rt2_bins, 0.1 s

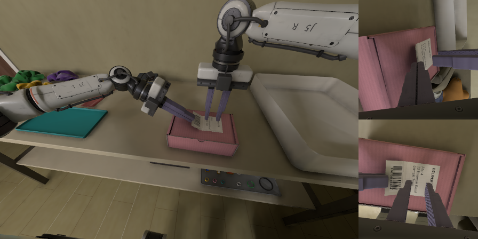R 483 -53 112, 0 0 -100, -2 -100 0, 27. L 485 22 93, -1 -87 -50, -1 -50 87, 0. Base. Head 9 43. Camera 152 12 392, 72 11 -68, 15 -99 0

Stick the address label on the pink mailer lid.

0 128 130 118 128 128 128 201 128 128 128 129 128 127 230 128 128 128 128 128
